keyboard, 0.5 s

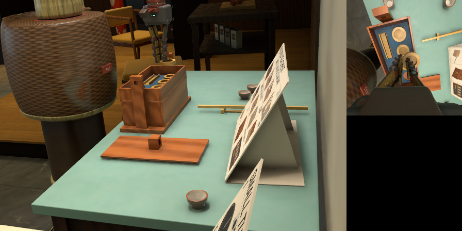R -68 315 1433, 1 100 1, 88 0 -47, 9. Base. Camera 1313, -3 35 93, 100 9 0

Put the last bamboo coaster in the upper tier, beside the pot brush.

> a50 f15 s86 q5 x2
